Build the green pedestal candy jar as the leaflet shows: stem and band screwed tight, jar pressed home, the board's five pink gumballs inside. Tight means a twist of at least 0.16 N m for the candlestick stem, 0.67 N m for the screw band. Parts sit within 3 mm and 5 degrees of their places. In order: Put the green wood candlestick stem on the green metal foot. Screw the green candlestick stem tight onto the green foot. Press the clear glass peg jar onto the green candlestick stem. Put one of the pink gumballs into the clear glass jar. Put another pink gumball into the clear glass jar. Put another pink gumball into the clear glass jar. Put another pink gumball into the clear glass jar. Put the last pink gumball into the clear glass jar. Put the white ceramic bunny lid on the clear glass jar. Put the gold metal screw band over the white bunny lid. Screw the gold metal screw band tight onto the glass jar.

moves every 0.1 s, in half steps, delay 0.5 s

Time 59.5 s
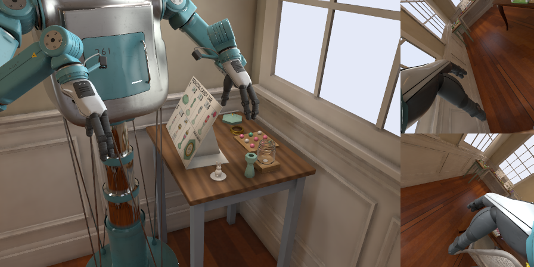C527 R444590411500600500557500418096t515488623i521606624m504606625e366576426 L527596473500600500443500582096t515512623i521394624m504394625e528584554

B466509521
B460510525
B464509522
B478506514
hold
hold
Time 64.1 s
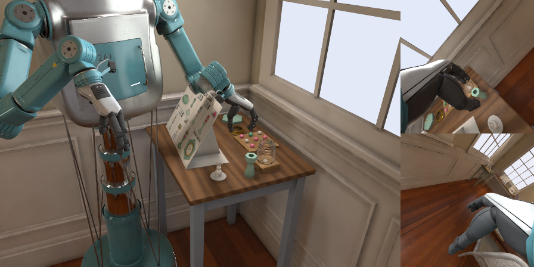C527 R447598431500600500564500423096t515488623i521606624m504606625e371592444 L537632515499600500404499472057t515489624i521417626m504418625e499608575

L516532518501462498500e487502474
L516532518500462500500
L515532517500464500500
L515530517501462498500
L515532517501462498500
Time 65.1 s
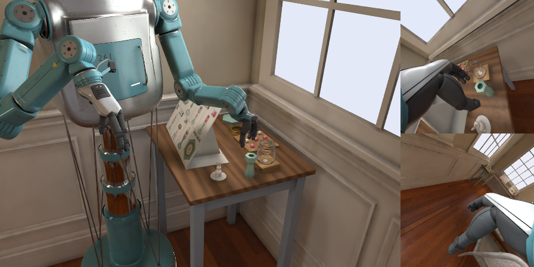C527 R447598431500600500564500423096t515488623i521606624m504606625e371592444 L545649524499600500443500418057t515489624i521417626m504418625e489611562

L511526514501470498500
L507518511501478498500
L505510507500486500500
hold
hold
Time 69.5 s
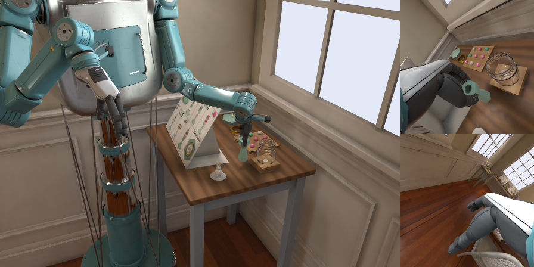C527 R446588431500600500564500423096t515488623i521606624m504606625e375586450 L546661546500600500491500400035t516478624i521428625m504428625e480601554

B500500445
B500500451
Lt500480495 B500500465
R502500501 B500500484
hold
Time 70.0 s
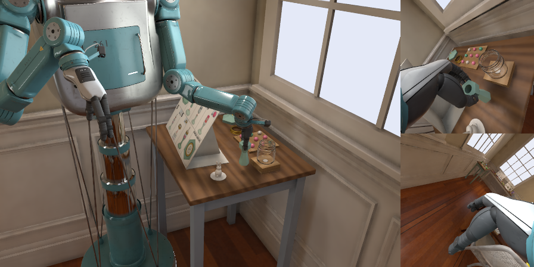C527 R440588429500600500559500419096t515488623i521606624m504606625e369586452 L546661538500600500485500401035t516478624i521428625m504428625e480601550

hold
hold
hold
hold
L500498522500496500500e501508521
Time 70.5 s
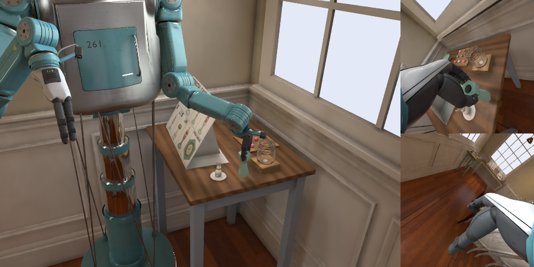C527 R421588426500600500546500411096t515488623i521606624m504606625e355586460 L543660518500600500470500405035t515478624i521428625m504428625e480601540

L502496550500494500500e503516547
L502494580500490500500e505520574
L501492599500486500500e498518580
L500492610500484500500e487514574
L500492612500484500500e484510568
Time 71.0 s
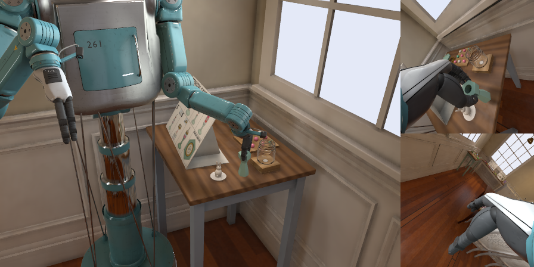C527 R422588426500600500546500411096t515488623i521606624m504606625e356586460 L543660518500600500471500404035t515478624i521428625m504428625e480601540

L501492613500484500500
L501492613502486501500
L501492613502486501500
L501492613500484500500
L502492611500484500500
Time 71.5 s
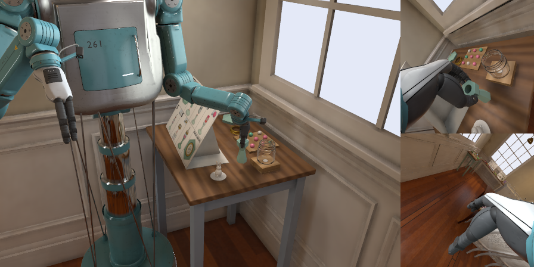C527 R422588426500600500546500411096t515488623i521606624m504606625e356586460 L544659539500600500481500402035t515478624i521428625m504428625e479605557

L502492611502484501500e496492556
L501492613502484501500
L501492613502484501500
L501492613501486498500
L500492610501486498500
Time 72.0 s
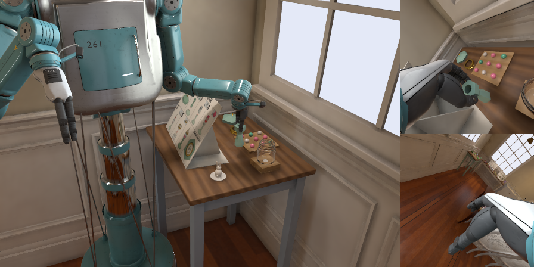C527 R422588426500600500546500411096t515488623i521606624m504606625e356586460 L544657570500600500495500400035t515478624i521428625m504428625e475606573

L500494612502484501500
L501494613502484501500e512482547
L501494613500484500500e514480547
L501494613501484498500e518478545
L501496613501486498500t502480495
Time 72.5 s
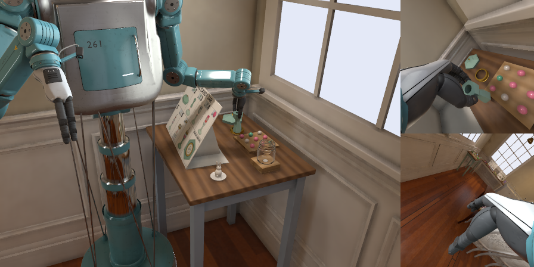C527 R422588426500600500546500411096t515488623i521606624m504606625e356586460 L545655603500600500510500401035t515478624i521428625m504428625e475603587

L501496613503486499500
L500498610502484501500
L502500606500484500500
L502504593501488498500
L500510572503490499500
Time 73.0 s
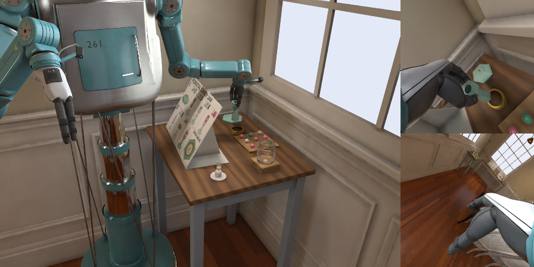C527 R422588426500600500546500411096t515488623i521606624m504606625e356586460 L545654633500600500525500403035t515478624i521428625m504428625e478598599

L500518540
L500524513
L499518502
hold
L501498498500500500500
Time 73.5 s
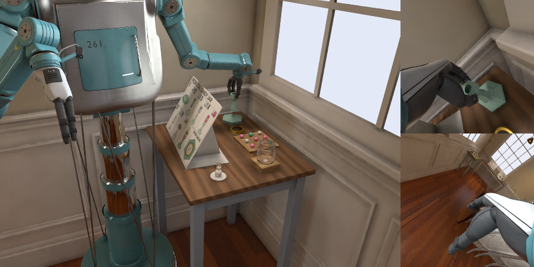C527 R422588426500600500546500411096t515488623i521606624m504606625e356586460 L546654658500600499537499407035t515478624i521428625m504428625e488591608

hold
L500500500
hold
hold
hold
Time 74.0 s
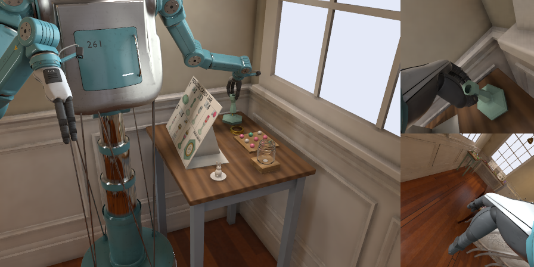C527 R422588426500600500546500411096t515488623i521606624m504606625e356586460 L546658664500600501539500408035t515478624i521428625m504428625e492589609

L500502500
L501506498499502502500
L501508498498504504500
L501510498
L500510500
L498510499
L500510500
L500508500
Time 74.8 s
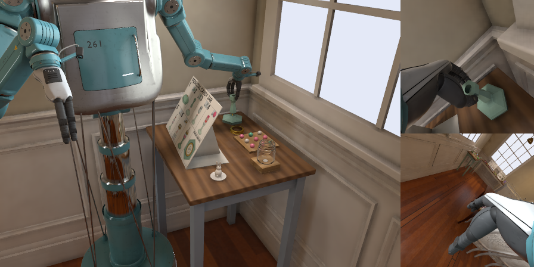C527 R422588426500600500546500411096t515488623i521606624m504606625e356586460 L546659664499600500538500408035t515478624i521428625m504428625e493589609

L500504500
hold
hold
L501502498500540500500
L501502498500580500500t502481496i500512498
